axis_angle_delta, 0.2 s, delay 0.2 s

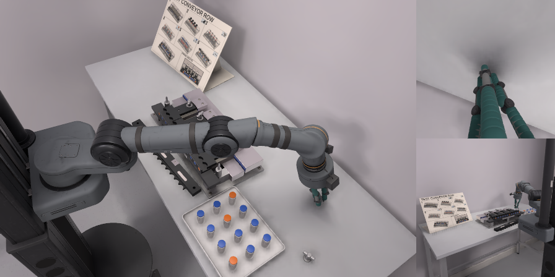R 768 -317 842, 30 -14 -94, -91 27 -33, 18. Base. Camera 209 -660 1746, 27 60 -75, 92 -40 1

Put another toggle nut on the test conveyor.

position: -0.3 0.5 1.3; rotation: -0.22 0.08 0.97 2.1; gripper: 0.0
base: 0.0 0.0 0.0
